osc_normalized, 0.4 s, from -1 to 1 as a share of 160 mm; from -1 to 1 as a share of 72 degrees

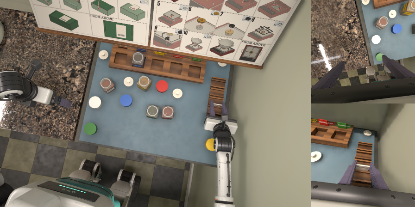R 632 -485 69, 72 7 -70, 10 -100 0, 43. L 440 175 279, 0 0 -100, 0 -100 0, 128. Base. Camera 401 -239 1158, 15 3 -99, 26 -96 1

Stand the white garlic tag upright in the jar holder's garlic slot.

[0.008, 0.022, 0.152, 0.000, 0.000, -0.007, 0.49, 0.000, 0.000, 0.000, 0.000, 0.000, 0.000, -1.00, 0.000, 0.000, 0.000]
